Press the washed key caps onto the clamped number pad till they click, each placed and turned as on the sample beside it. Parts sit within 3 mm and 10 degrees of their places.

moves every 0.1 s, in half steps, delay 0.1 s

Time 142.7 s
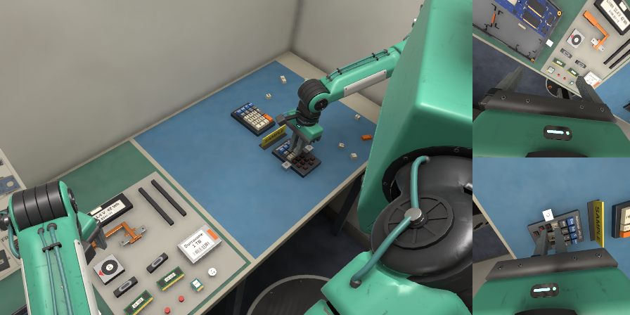C550 R558723444493600495438500578015e646641475 L435677321500600500539500592110e479631240

R503512495
hold
hold
hold
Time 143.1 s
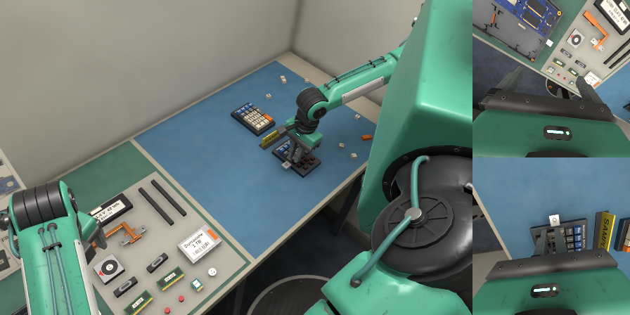C550 R558727441494600495432500573015e644643474 L435677321500600500539500592110e479631240

hold
hold
R503500501
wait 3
R502502499
R502504499
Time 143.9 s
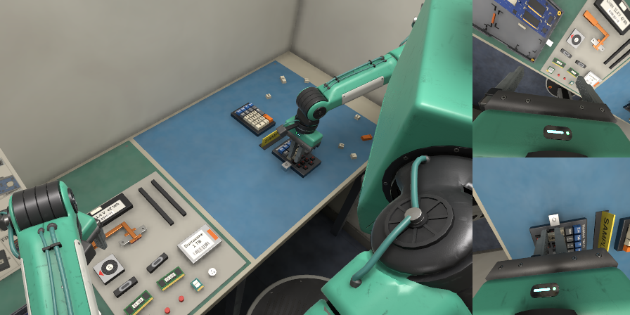C550 R558727441494600495432500573015e645643474 L435677321500600500539500592110e479631240

R502508499
R502510499
R501510497
R501506497500500500510
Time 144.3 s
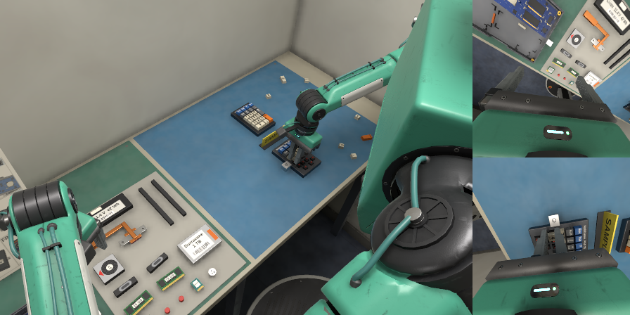C550 R558729442494600495432500573015e644644473 L435677321500600500539500592110e479631240

R500502500500500500507
R500500500
hold
hold
hold
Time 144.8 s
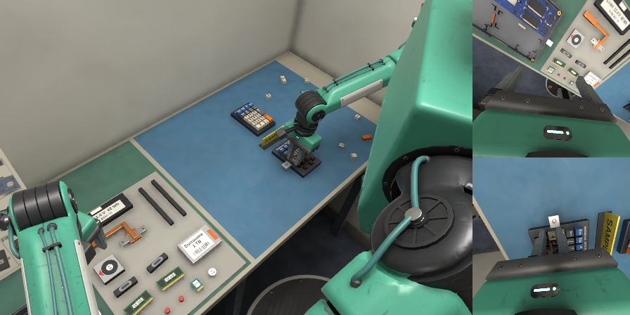C550 R558730441494600495432500573022e644645473 L435677321500600500539500592110e479631240

R502492499
R502488499498500501478
R502490499
hold
hold
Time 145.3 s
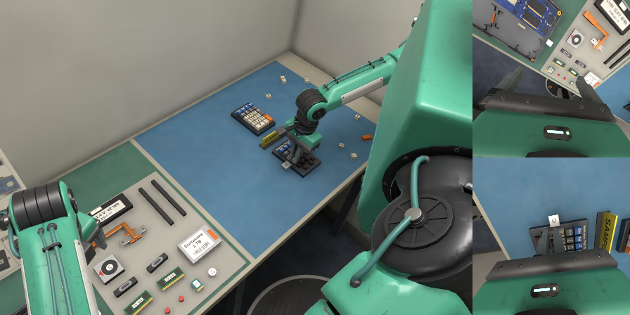C550 R558728442494600494432500573000e644644474 L435677321500600500539500592110e479631240

R502500499
R502504499
R502510499
R501516497
R501518497
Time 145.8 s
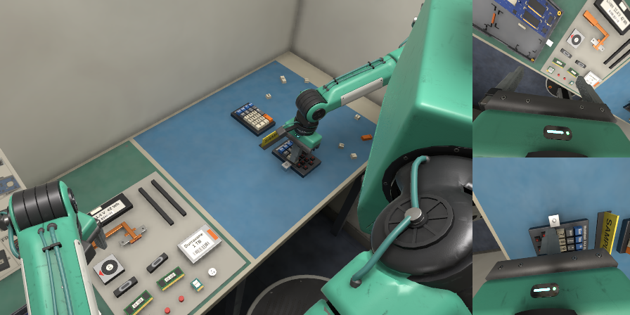C550 R558729442494600494432500573000e644644473 L435677321500600500539500592110e479631240

R502524499
R502530499500500500500
R502532499
hold
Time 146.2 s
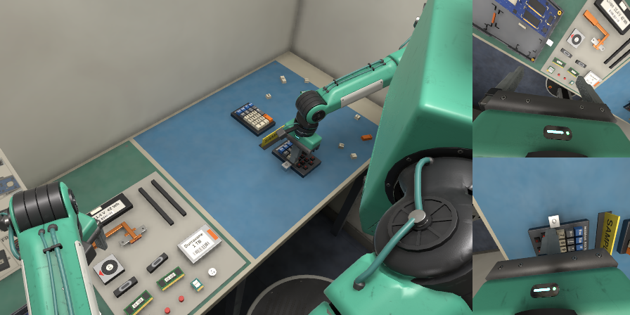C550 R558730442494600495432499573000e644645473 L436677321500600500539500592110e479631240

hold
hold
R502512499
R502494499e506498500
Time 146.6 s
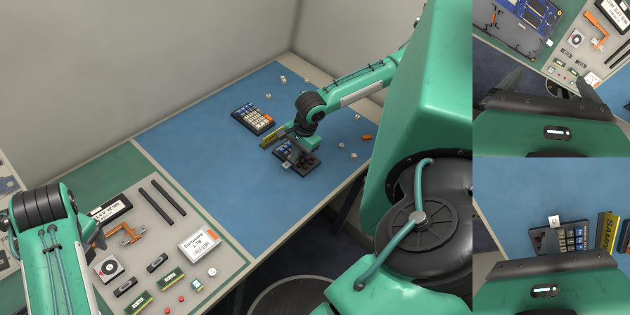C550 R558730442494600495432500573000e644645473 L435677321500600500539500592110e479631241

R504484499499496503500e508492504
R509478501499488503500e504480511
R523472507498466501500
R539470517500442500530
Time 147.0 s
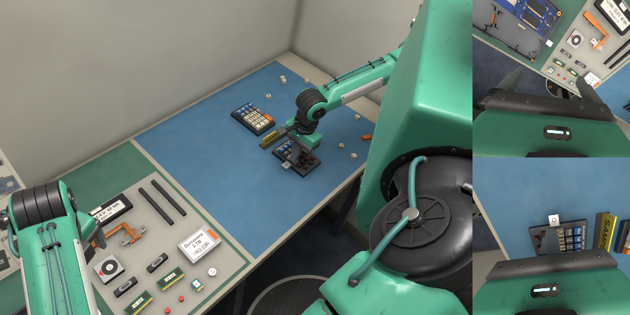C550 R558728442494600494429500570000e645643474 L435677322500600500539500592110e479632240

R560474529500420500500
R578480538500404500500
R590488542500398500500
R594496543500398500500
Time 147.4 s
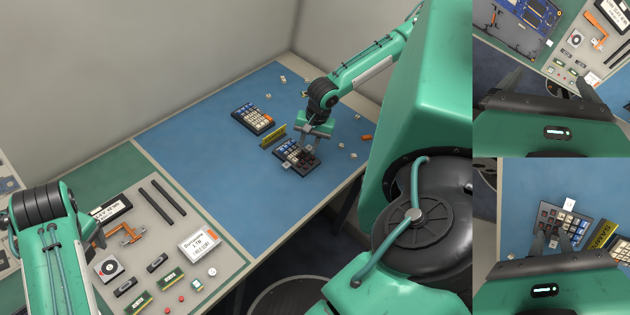C550 R570722447498600492402500522030e645623486 L435677321500600500539500592110e479631240

R595498545500398500500
R595500545500396500500
R590504542500396500500
R584510538500398500500
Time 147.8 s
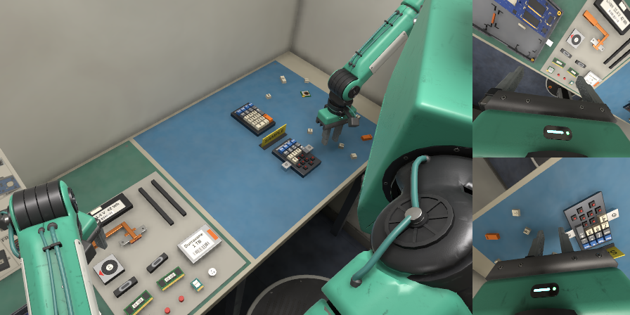C550 R590722457504600493414500449030e643601493 L435677322500600500539500592110e479631240

R567522531500412500500
R549532522500428500500
R528532510500454500500
R514522504500478500500
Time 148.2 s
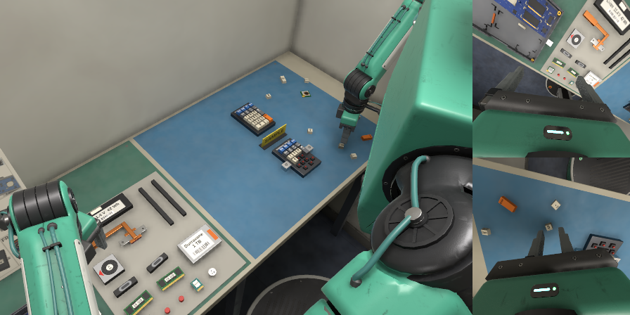C550 R604727464508600497463500407030e643595495 L435677322500600500539500592110e479631240

R504510501
hold
hold
hold
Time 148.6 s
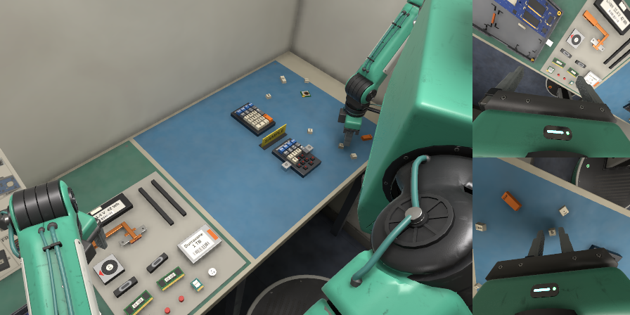C550 R605730465508600497472500404030e643597494 L435677322500600500539500592110e479631240

hold
hold
R501498497
R501498496
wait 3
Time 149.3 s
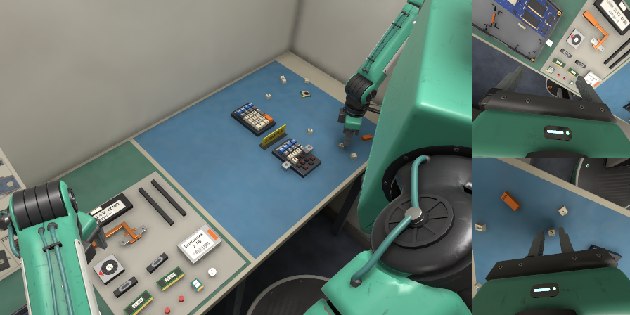C550 R605730464508600497472500404030e643598494 L435677322500600500539500592110e479631240

R501510497
R501520496
R501524496
R501524497
R501518497
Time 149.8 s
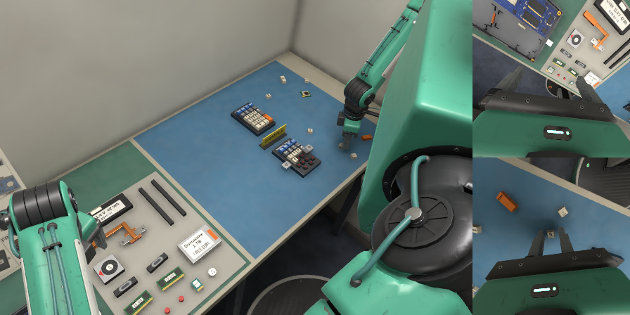C550 R605733464508600497472500404030e644602493 L435677322500600500539500592110e479631240

R501510497
hold
R502500499
R502498499500500500470
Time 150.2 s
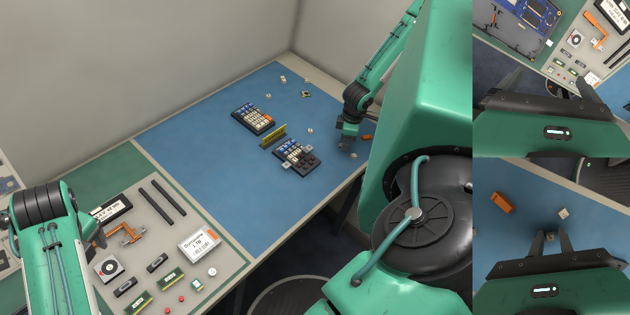C550 R605736464508600497472500404030e645605492 L435677322500600500539500592110e479631240

hold
hold
hold
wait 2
R501486497
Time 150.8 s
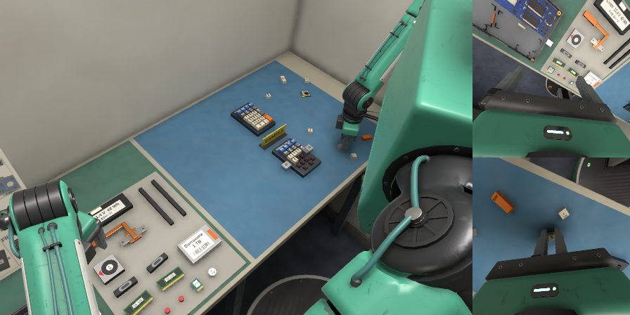C550 R605736464508600497472500404015e645604492 L435677322500600500539500592110e479631240

R501470497502504499500
R497452497502516499500
R492442494500534500500
R480446492498562501500
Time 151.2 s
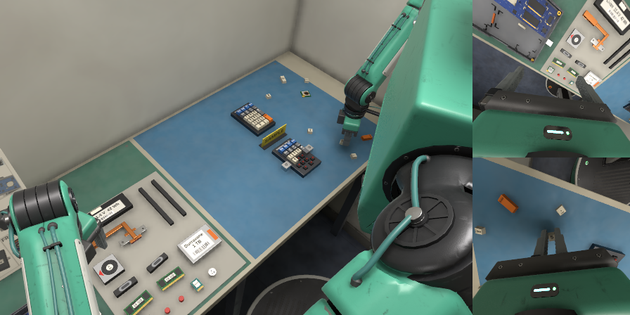C550 R605729464508600497464501407015e644599494 L435677322500600500539500592110e479631240

R471460489500586500500
R461478485500602500500
R456492483500608500500
R452500482500610500500
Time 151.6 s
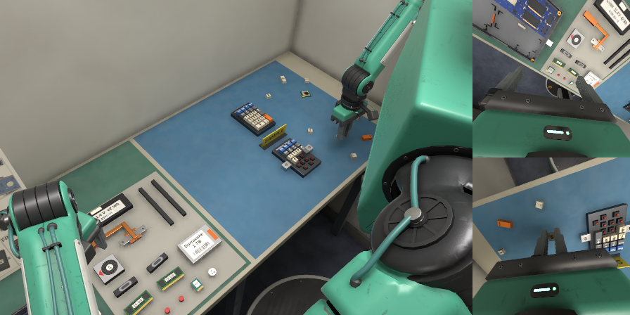C550 R598722461505600493415500447015e642592495 L435677322500600500539500592110e479631240

R452500482500612500500
R452500482501610502500
R451498480501610502500
R451498480500610500500
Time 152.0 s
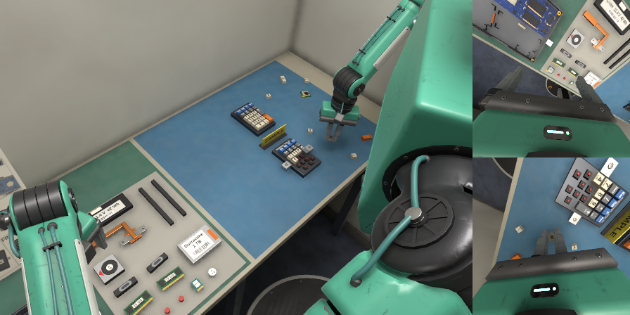C550 R587722458497600492403500525015e643598494 L435677322500600500539500592110e479631240

R453498480500610500500e517554482
R451500480500612500500e523568473
R453500480500610500500
R451498480500610500500
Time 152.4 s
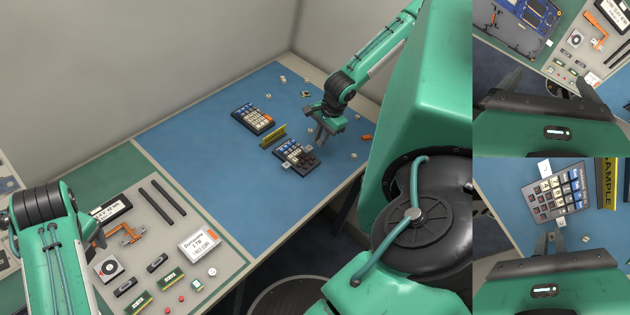C550 R577722454492600496452500588015e646609490 L435677322500600500539500592110e479631240

R451498480500610500500
R454502482500610500500
R458506482501608502500
R466514486501596502500
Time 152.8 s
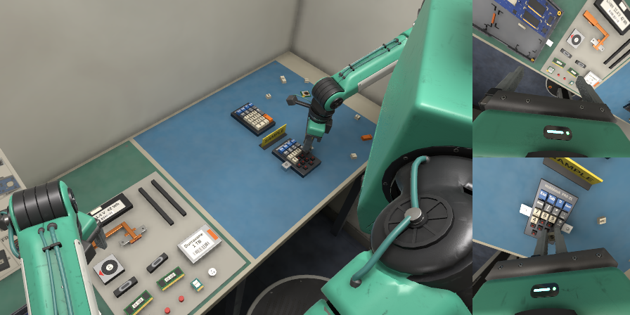C550 R566722450492600503531500595015e650628481 L435677322500600500539500592110e479631240

R475520489500576500500
R487520494500548500500
R495514497500522500500
hold
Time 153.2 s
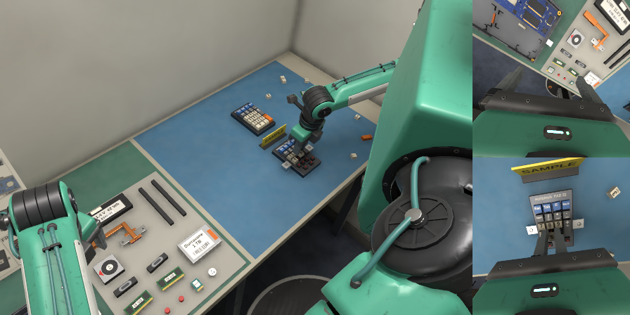C550 R562726448494600506572500570015e652645468 L435677321500600500539500592110e479631240

R502502499500502500500
hold
hold
R499500496
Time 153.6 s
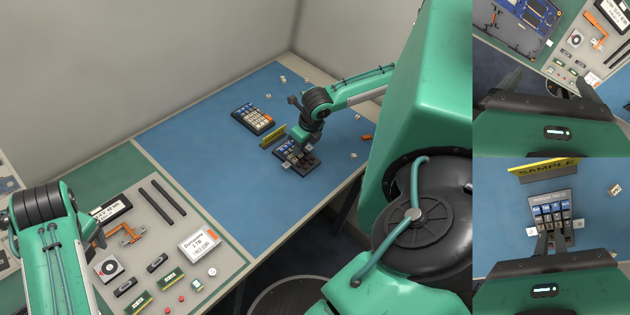C550 R562727449494600506573500568015e652647467 L435677322500600500539500592110e479631240

R499504496
R499508498
R501510497
R501510497
